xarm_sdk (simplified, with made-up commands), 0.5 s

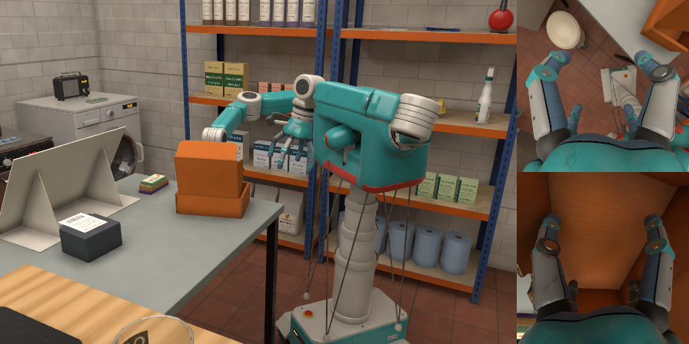R 579 -51 831, 6 11 -99, 89 45 10, 126, tips 0 -74 123, 73 0 123, 0 74 123, -74 0 122. L 438 226 1040, 20 -9 -98, 60 -77 19, 108, tips 0 61 123, 61 0 123, 0 -60 124, -61 0 123. Base. Camera 976 1266 1424, -37 -87 -34, -92 39 2
right.set_servo_cartesian([579.2, -51.3, 830.7, 174.3, -4.0, 117.5])
right.set_gripper_position(850)
right.move_thumb(0.0, -73.7, 122.7)
right.move_index(73.3, 0.0, 123.0)
right.move_middle(0.0, 73.6, 123.0)
right.move_ring(-73.6, 0.0, 122.5)
left.set_servo_cartesian([438.4, 225.5, 1040.1, 168.9, -5.9, 39.1])
left.set_gripper_position(728)
left.move_thumb(0.0, 61.0, 123.4)
left.move_index(60.9, 0.0, 123.1)
left.move_middle(0.0, -60.4, 123.6)
left.move_ring(-60.6, 0.0, 123.1)
base.move(0.0, 0.0, 0.0)

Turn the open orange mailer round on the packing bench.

right.set_servo_cartesian([590.2, -66.3, 830.4, 174.0, -3.8, 137.6])
right.move_thumb(0.0, -75.0, 122.8)
right.move_index(73.7, 0.0, 122.9)
right.move_middle(0.0, 74.6, 122.1)
right.move_ring(-73.2, 0.0, 123.0)
left.set_servo_cartesian([434.1, 233.0, 1038.1, 174.6, -9.9, 21.4])
left.set_gripper_position(731)
left.move_thumb(0.0, 61.2, 123.3)
left.move_index(60.9, 0.0, 123.7)
left.move_middle(0.0, -60.8, 123.5)
left.move_ring(-61.1, 0.0, 123.6)
